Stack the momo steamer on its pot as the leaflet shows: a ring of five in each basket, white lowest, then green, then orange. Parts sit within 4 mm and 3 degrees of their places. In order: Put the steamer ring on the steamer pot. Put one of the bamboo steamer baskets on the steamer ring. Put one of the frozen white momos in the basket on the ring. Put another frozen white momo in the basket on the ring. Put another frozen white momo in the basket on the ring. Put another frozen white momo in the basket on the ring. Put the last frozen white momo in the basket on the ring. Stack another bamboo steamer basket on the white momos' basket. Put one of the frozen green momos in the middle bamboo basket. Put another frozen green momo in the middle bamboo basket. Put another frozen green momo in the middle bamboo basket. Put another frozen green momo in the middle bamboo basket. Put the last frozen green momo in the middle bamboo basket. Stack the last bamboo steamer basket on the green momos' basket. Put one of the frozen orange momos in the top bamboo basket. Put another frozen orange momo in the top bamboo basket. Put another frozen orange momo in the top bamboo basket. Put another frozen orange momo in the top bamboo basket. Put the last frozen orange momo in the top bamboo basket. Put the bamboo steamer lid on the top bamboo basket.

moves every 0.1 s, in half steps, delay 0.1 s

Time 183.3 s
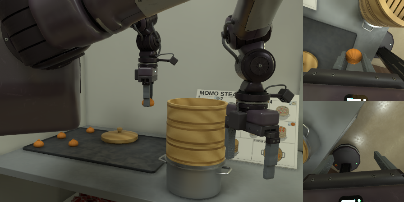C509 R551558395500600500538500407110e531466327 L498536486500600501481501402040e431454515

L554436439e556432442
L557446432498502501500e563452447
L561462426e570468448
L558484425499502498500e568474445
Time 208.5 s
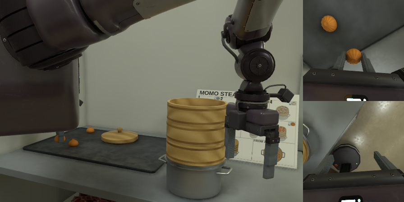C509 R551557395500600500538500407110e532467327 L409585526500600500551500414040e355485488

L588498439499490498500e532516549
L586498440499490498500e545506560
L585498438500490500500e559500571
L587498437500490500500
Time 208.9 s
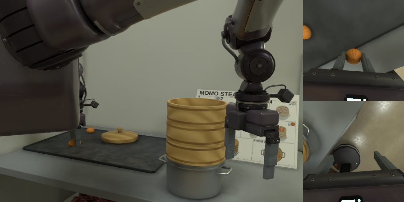C509 R551557395500600500538500407110e532467327 L431585511500600500558501418040e365486500

L587500437499490498500
L588498439499490498500
L587498437500490500500
L588496439500490500500
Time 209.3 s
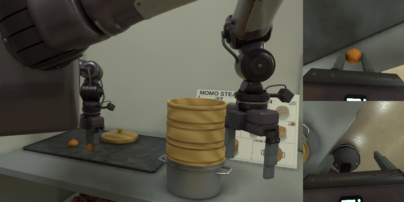C509 R551557395500600500538500407110e532467327 L448585500500600500563500422040e385490516

L588490439499488498500
L583478439499488498500e627504536
L579462444500490500500
L571444450500490500500
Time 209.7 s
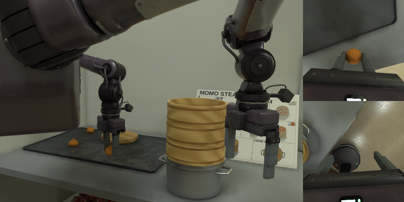C509 R551557395500600500538500407110e532467327 L468582487500600500569500428040e411491524

Re502504504 L561430453500490500500e597466504
L553416459500490500500e581442496
L544408468500490500500e563424488
L539406471498490501500e549418482
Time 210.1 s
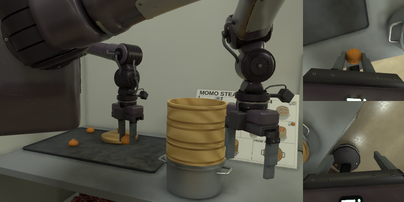C509 R551558395499600500538500407110e532468326 L482563477500600500575500434040e429479524

L537406472498490501500e541414474
L539404471500490500500e534410469
L539404471500490500500e528406459
L544410468500490500500e529404447
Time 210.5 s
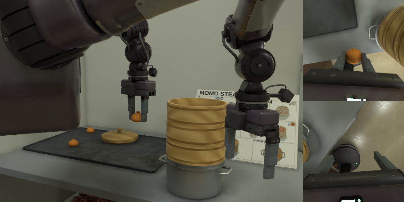C509 R551558395500600500538500407110e532468326 L490545471500600500579500439040e435459517

L552416462500490500500e531406437
L560428455500490500500e542422433
L571444450500490500500e554438430
L580462445499490498500e564452427
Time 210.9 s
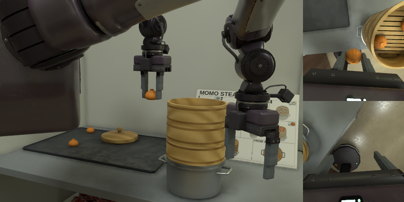C509 R551557395500600500538500407110e532468326 L503527462500600500584500446040e444441502

L583480444499492498500e574474430
L580496445
L571512450499498498500
L551532463
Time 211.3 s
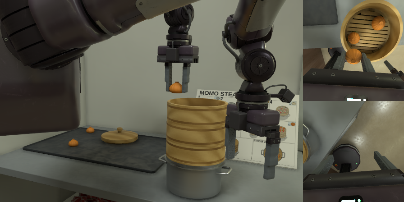C509 R551558395499600500538500407110e532467326 L521524450500600500587500450040e460438488

L524554481
L505562497
L496556502
L496538502
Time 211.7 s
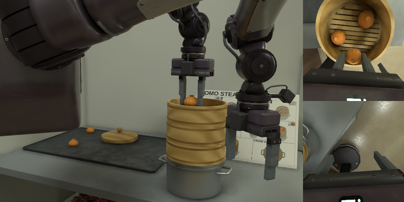C509 R551558394499600500538500407110e532467326 L527536446500600500587500450040e467444487

L496516502
hold
hold
hold
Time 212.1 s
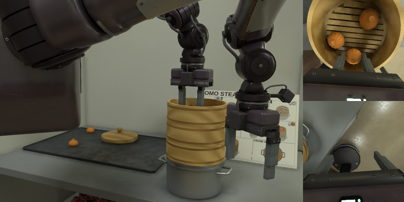C509 R551558395500600500538501407110e532467326 L527539446500600500587500450040e467445488

hold
hold
L496498502
L495498503
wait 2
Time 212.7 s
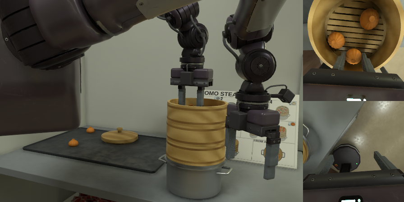C509 R551558395499600500538500407110e532467326 L526539447500600500587500450040e467445488

hold
L498510501
L500518500
L500518500
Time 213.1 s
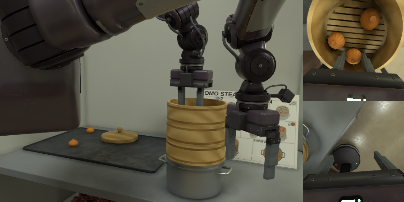C509 R551558395500600500538500407110e532467326 L527541447500600500587500450040e468446488

L498514501
L496508500
L496504500500500500510
L496502500500500500509
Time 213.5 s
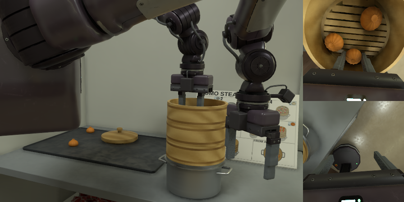C509 R551558395500600500538500407110e532467326 L527544447500600500587500450040e469447488

hold
hold
hold
hold
L498494501
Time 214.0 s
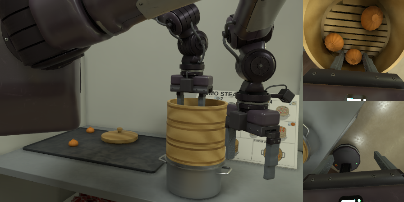C509 R551558395499600500538500407110e532467326 L527544447500600500587500450049e469447488

L498474501
L496452502
L496432500
L491424505500498500500
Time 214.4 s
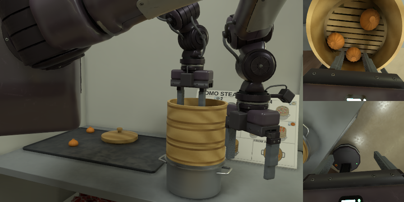C509 R551558395499600500538500407110e532467326 L527535447500600500587500450049e466443488

L473440523
L452464543500496500500
L434482561500492500500
L422496572500490500500e429504554
